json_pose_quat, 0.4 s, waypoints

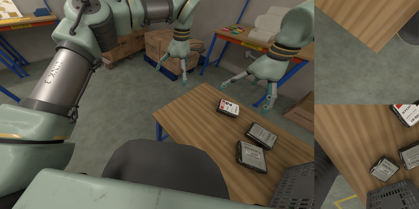R 453 -294 1018, -1 0 -100, -18 -98 0, 142, tips 0 -91 142, 79 46 141, -79 45 141. L 563 -15 1017, 0 -1 -100, -91 -41 0, 142, tips 0 91 141, 79 -46 141, -79 -46 141. Base. Camera 104 11 1312, 63 9 -77, 14 -99 0
{"right": {"position": [0.453, -0.294, 1.018], "rotation": [0.002, 0.996, -0.091, -0.003], "gripper": 0.142, "thumb": [0.000, -0.091, 0.142], "index": [0.079, 0.046, 0.141], "middle": [-0.079, 0.045, 0.141]}, "left": {"position": [0.563, -0.015, 1.017], "rotation": [0.002, 0.840, -0.543, 0.002], "gripper": 0.142, "thumb": [0.000, 0.091, 0.141], "index": [0.079, -0.046, 0.141], "middle": [-0.079, -0.046, 0.141]}, "base": [0.000, 0.000, 0.000]}

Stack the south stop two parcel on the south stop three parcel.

{"right": {"rotation": [0.002, 0.996, -0.091, -0.002], "index": [0.079, 0.046, 0.142]}, "left": {"rotation": [0.002, 0.840, -0.543, 0.001], "thumb": [0.000, 0.091, 0.142], "index": [0.080, -0.046, 0.141]}, "base": [0.008, 0.011, 0.049]}
